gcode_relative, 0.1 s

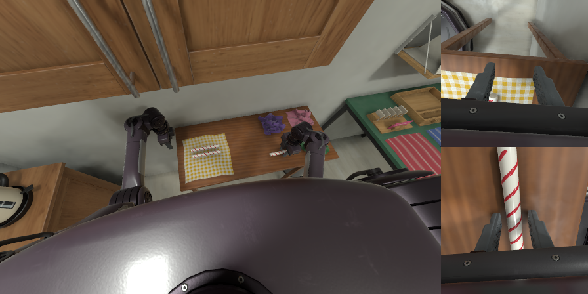R 390 -431 779, -1 0 -100, -100 -2 1, 35. L 538 174 842, 0 0 -100, 100 0 0, 50. Base. Head -12 63. Camera 117 -14 1529, 44 -9 -89, -20 -98 0

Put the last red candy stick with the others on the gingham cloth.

T1 G91 G1 X0.0 Y-0.2 Z-0.8
